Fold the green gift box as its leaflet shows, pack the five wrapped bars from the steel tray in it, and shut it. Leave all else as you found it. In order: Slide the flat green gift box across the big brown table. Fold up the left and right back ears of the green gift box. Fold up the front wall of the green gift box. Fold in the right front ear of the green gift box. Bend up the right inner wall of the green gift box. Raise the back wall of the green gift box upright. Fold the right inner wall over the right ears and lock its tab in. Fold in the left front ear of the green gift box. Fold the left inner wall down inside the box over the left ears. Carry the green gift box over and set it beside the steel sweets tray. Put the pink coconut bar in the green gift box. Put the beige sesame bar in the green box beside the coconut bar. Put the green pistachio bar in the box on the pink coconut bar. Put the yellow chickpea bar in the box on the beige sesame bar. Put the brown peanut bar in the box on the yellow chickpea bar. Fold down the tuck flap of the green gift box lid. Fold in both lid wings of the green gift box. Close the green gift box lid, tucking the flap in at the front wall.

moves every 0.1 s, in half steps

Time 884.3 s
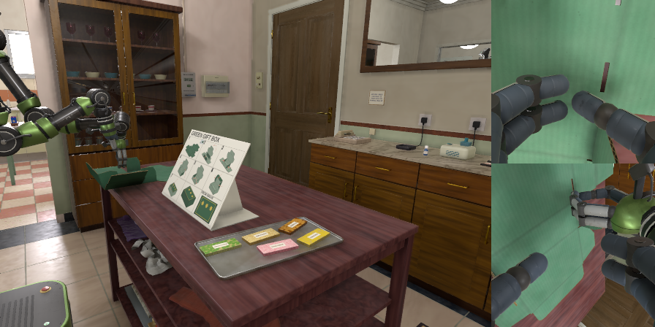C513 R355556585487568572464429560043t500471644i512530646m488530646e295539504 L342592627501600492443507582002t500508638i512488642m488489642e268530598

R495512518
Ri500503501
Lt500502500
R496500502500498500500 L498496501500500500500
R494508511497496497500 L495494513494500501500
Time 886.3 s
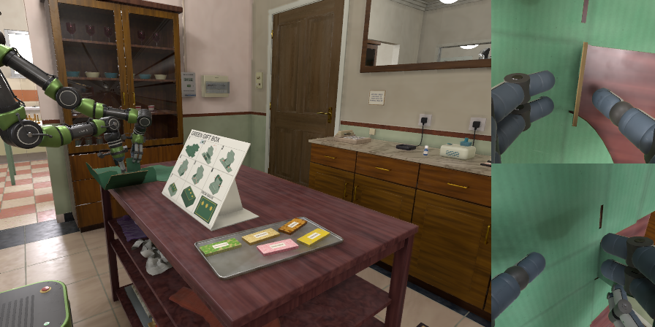C513 R347591615484579559449442563044t500469645i512530647m488530646e301536519 L354589646488596475440513579030t500524645i512477647m488477646e294507615

R496532506
R498530501
R499528498
R499524498
R497518497
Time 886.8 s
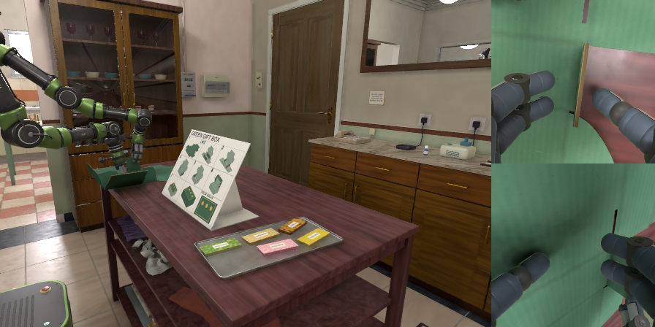C513 R348596615485579559448442563040t500473644i512530647m488530646e301535520 L354589645488596475440513579030t500524645i512477647m488477646e294507615

Rt500495501
Rt500493502
Rt500491502
Rt500489503
Rt500488503
Rt500487503
Rt500486503
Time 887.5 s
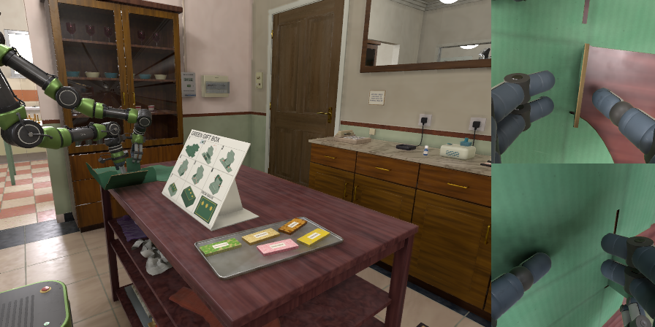C513 R348596615485579559448443564039t500474644i512530647m488530646e302535520 L354589645488596475440513579030t500524645i512477647m488477646e294507615

Rt500485503 L499500503
Rt500484503
Rt500484503
R496514500t500483503 L498498501
Rt500482503
Rt500481503
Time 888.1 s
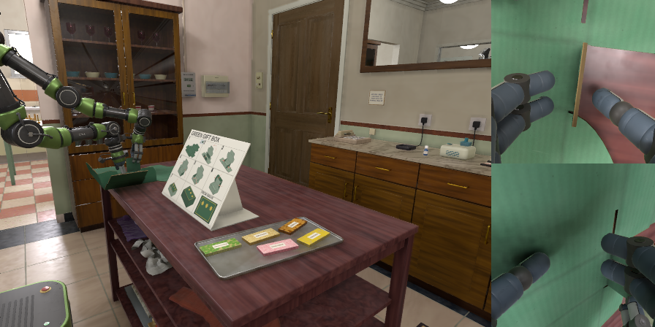C513 R348596615485579559448443564041t500472645i512530647m488530646e302535520 L354589646488596475440513579030t500524645i512477647m488477646e294506616

Rt500481503 Lt500499500i500502500m500501500
Rt500480503 Lt500495500i500505500m500505500
Rt500480503
Rt500479502 L498500501t500495500i500505500m500505500
Rt500478502 Lt500495500i500505500m500505500
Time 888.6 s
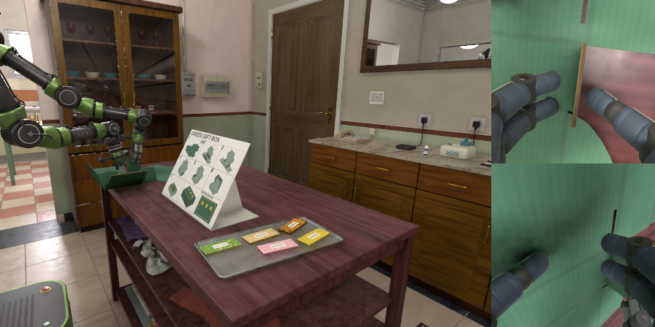C513 R347596615485579559448443564042t500472645i512530647m488530646e302535520 L354589646488596475440513579020t500519645i512482647m488482646e294506616

Lt500495500i500505500m500505500
Rt500477502 Lt500495500i500505500m500505500
Lt500495500i500505500m500505500
Rt500476502 Lt500495500i500505500m500505500
Lt500495500i500506500m500505500
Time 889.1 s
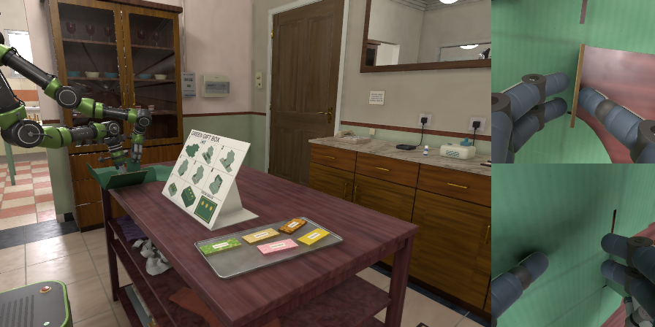C513 R347596615485579559448443564042t500471645i512530647m488530646e302535520 L353589646488596475440513579007t500512645i512489647m488488647e294507616

Rt500475501 Lt500495500i500506500m500505500
Rt500475501 Lt500495500i500506500m500505500
Rt500474501 Lt500499500i500502500m500503500
L497496497506500493500t500494497i500505497m500504498
Rt500474501 L492490492513500484500t500489494i500509495m500508496
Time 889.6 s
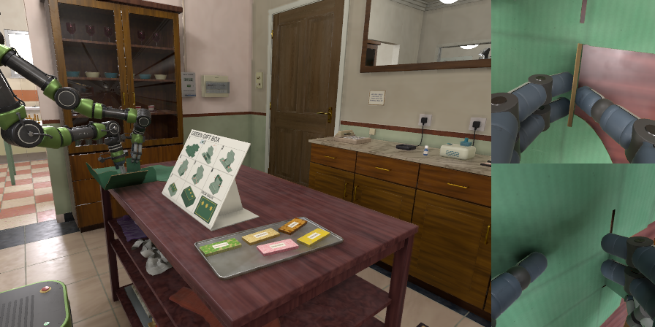C513 R347595615485579559448443564043t500470645i512530647m488530646e302535520 L353589646490597477440513579000t500509646i512493647m488493647e293508615

L484484489519500474500t500485492i500512494m500511495
Rt500473501 L480480485523500468500m500510495
L475480483524500465500t500486493m500511495
L474484481523502464500
Rt500473500 L472488481526502465500
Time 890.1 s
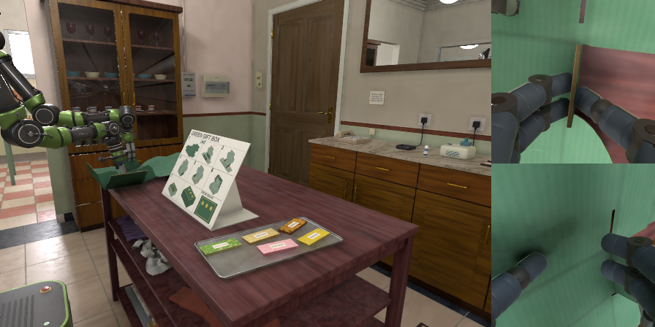C513 R347595615485579559448443564043t500470645i512530647m488530646e302535520 L350586643511599491443514581000t500508645i512493647m488493646e272527605

Rt500472500 L473494479526500465500
L471500478526500465500
L471506478525500463500
Rt500472501 L469512479522500466500
L467514475520500472500
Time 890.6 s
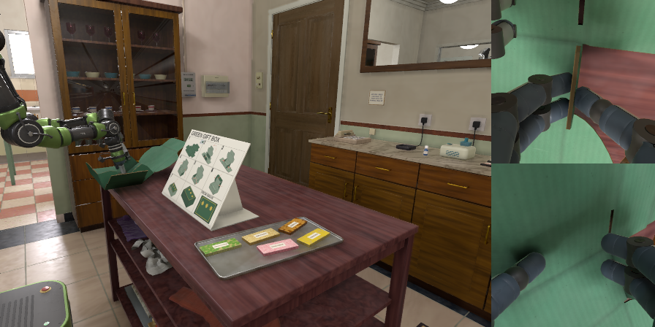C513 R347595616485579559448443563044t500469645i512530647m488530646e302535521 L344585639540591511447513584000t500508645i512493647m488493646e250536596

L465518474514500481500
L464520472509500490500
L465526474
L465532474
L465538476
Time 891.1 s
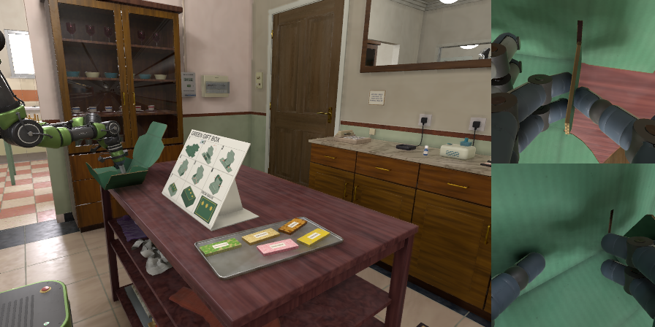C513 R347595616485579559448443563044t500469645i512530647m488530646e302535521 L338587635548586517448512585000t500507644i512493647m488493646e237539592

L466542478i500513494
L472540481
hold
L493522494t500488495i500514493
hold
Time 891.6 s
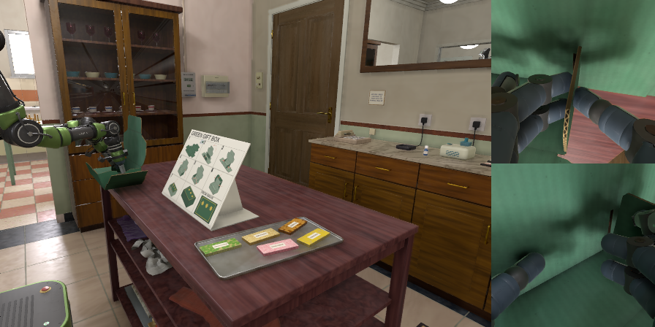C513 R347595616485579559448442563045t500468645i512530647m488530646e302535521 L333591632548586517448512585000t500507644i512493647m488492646e232539590

hold
hold
R496506491t500465498i500507500m500508500
R492486486t500457495i500514500m500514500
R495464469t500456494
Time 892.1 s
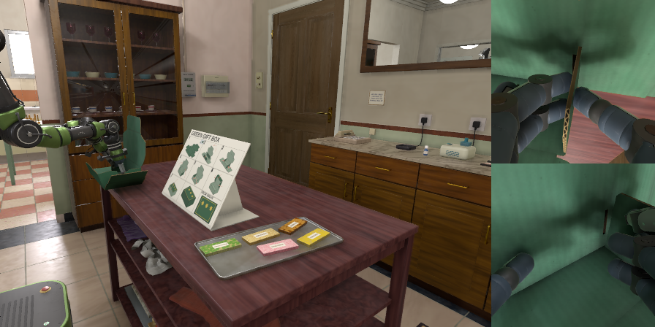C513 R346593615485579559448442563068t500453646i512539647m488538646e301536520 L333591632548586517448512585000t500507644i512493647m488492646e232539590

R501448452t500463493i500508500
R514432431t500477494i500504500
R524418420t500503500
R530412408t500524505
R533416405t500528505 Lt500489495i500515492
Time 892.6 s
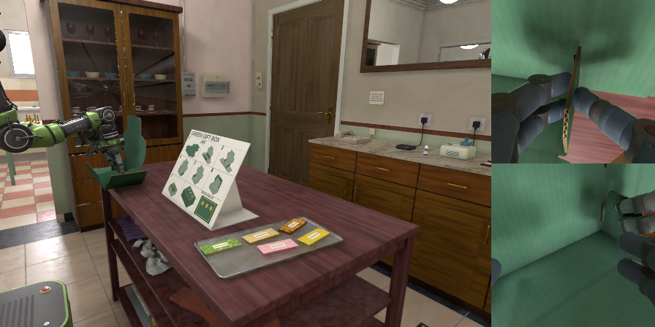C513 R350579601484579559449442563093t500433642i512544647m488543646e298538511 L333591631547587516448512585000t500507644i512493647m488492646e232540590

R539426400t500521503
R546438395t500511501
R552452390
R558464388
R562474386
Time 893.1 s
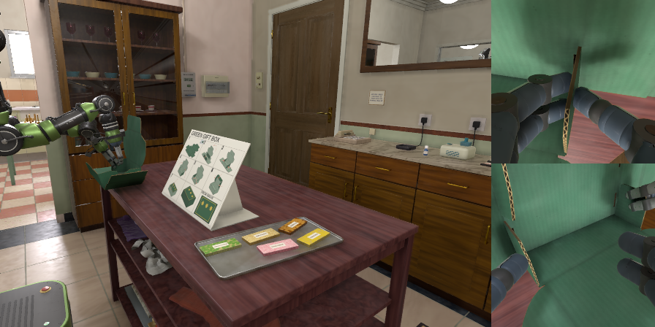C513 R361566576484579560449442563072t500454646i512544647m488543646e296539504 L333591631547587517448512585000t500507644i512493647m488492646e232539590

R562480386498500501500
R565490389494498502500
R569502392492496506500
R574514394488494507500
R575524396486492508500
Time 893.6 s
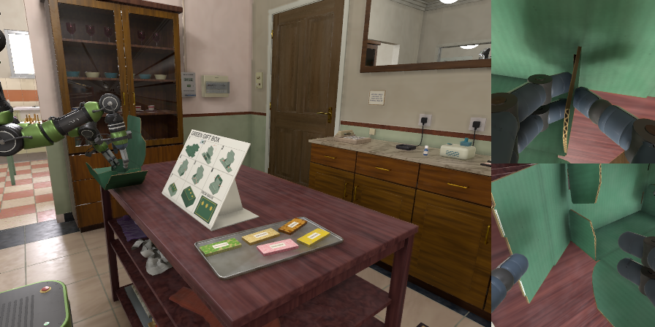C513 R374565554480580557449442564072t500455646i512544647m488543646e301538503 L333591631547586517448512585000t500507644i512493647m488492646e232539590

R571534404486492508500
R564544416486492508500
R546558436 Lt500490496i500516492
R529570457493498503500
R516576476
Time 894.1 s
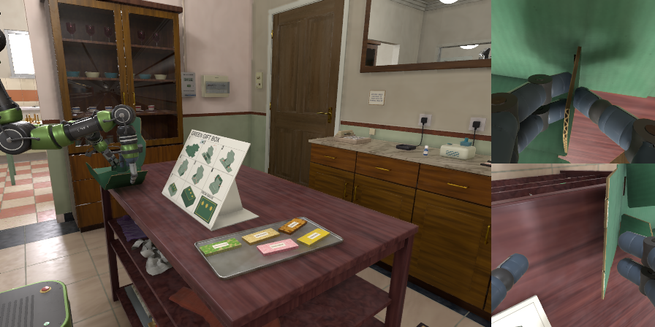C513 R387577537473583549449444566072t500455646i512544647m488543646e310537502 L333591631547587517448512585000t500507644i512493647m488492646e232539590

R507578486
R503578492
R502576495
R501554497
hold
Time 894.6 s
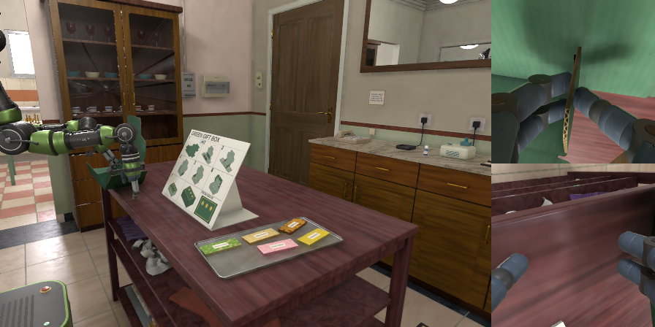C513 R388592535473583548449445566072t500455646i512544647m488543646e310537502 L333591631547587517448512585000t500507644i512493647m488492646e232539590

hold
Li500517491m500511496
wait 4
R500498500
hold
hold
R486490517503498501500
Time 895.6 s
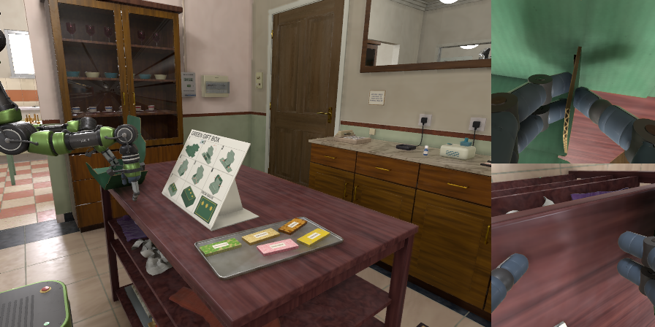C513 R388592535473583548449445567072t500455646i512544647m488543646e310537502 L333591631547587517448512585000t500507644i512493647m488492646e232539590

R472482536506498504500
R462468549512498508500
R461460552516500513500
R463456551519498514500
R462458554519498514500
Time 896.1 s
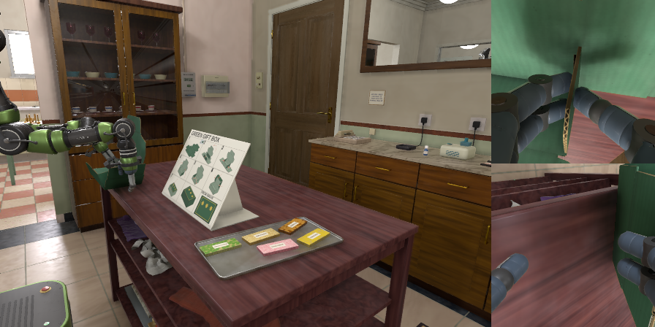C513 R381585545467576556452436560072t500455646i512544647m488543646e308537502 L333591631547587517448512585000t500507644i512493647m488492646e232539590

R460462554516498513500 Li500518490
R459464557513500510500
R457466558
R458468560
R456474560m500501501
